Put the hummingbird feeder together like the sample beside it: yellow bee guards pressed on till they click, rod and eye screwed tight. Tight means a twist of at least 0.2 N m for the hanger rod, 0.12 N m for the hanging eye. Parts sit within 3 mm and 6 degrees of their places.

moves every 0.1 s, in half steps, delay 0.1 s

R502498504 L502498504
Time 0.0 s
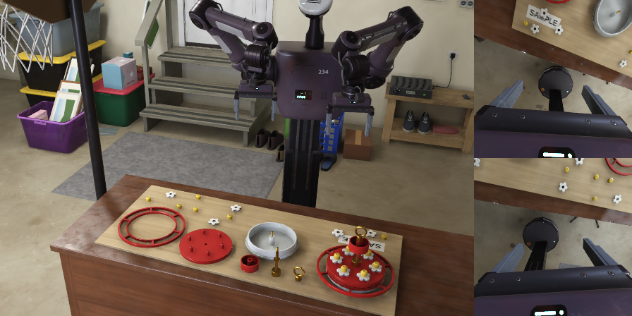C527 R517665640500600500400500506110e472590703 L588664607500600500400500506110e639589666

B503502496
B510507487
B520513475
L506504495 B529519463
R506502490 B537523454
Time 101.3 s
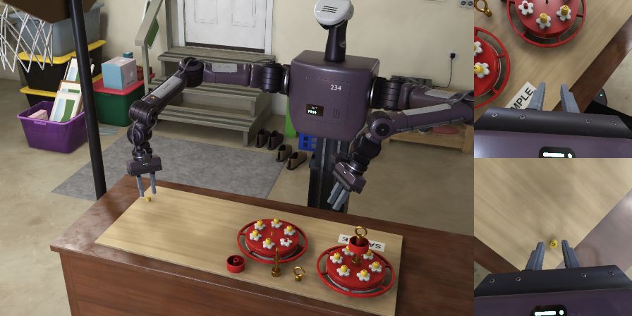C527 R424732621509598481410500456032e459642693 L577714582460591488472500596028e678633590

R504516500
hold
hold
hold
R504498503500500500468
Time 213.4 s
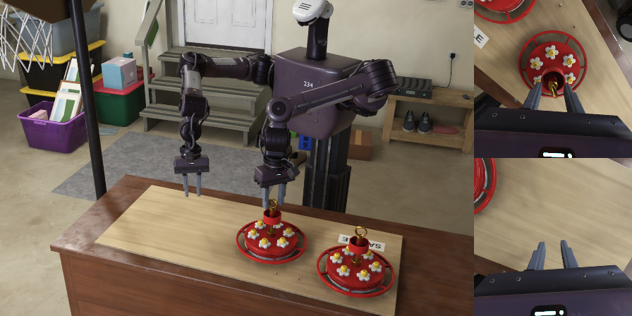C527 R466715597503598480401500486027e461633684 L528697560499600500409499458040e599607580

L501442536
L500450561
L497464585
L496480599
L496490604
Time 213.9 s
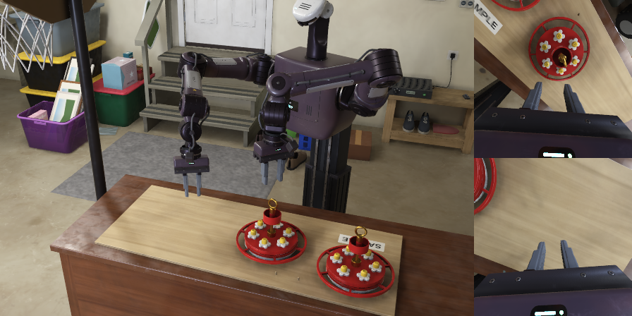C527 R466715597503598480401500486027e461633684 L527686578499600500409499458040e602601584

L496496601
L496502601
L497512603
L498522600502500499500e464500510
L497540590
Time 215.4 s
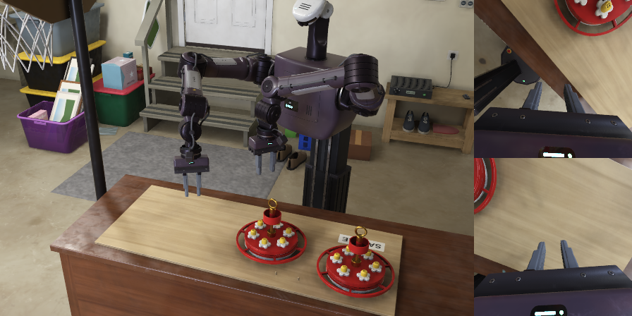C527 R466715597503598479401500486027e461633684 L526703616500600500409500458040e588606584

L502502499
L502500499
hold
hold
hold
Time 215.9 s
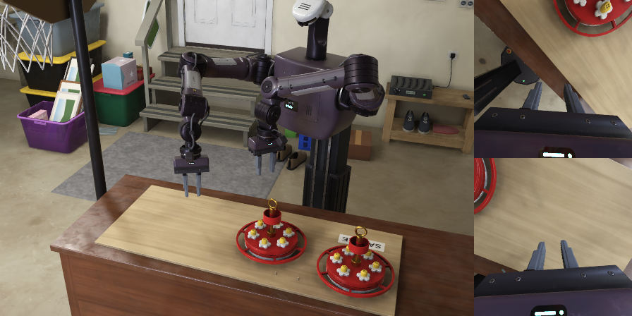C527 R466715597503598480401500486027e461633684 L525703616500600500409500458040e588606584

hold
hold
hold
hold
hold
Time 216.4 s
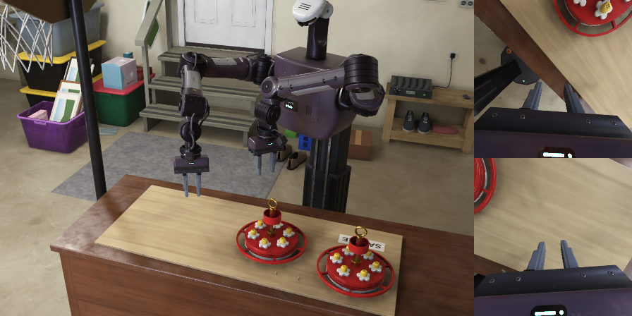C527 R466715597503598480401500486027e461633684 L525703616500600500409500458040e588606584

done
